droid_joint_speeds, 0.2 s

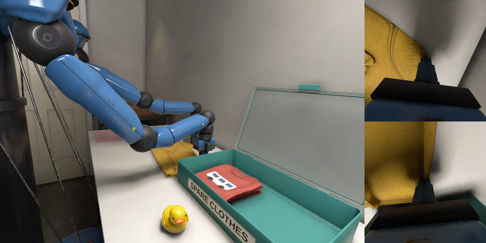R joints -14 35 70 0 -105 100, 620 -83 794, 1 0 -100, 100 7 1, 5. L joints -2 54 35 0 -89 -89, 712 190 795, 0 0 -100, 100 -2 0, 2. Torso joints 579. Base. Camera 194 -736 1169, 41 88 -22, 91 -41 6

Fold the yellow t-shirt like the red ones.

[-0.01, -0.01, 0.06, -0.02, -0.06, 0.00, 1.00, 0.00, -0.15, 0.45, 0.00, -0.29, 0.00, 0.94, 0.000, 0.000, 0.000, 0.00]
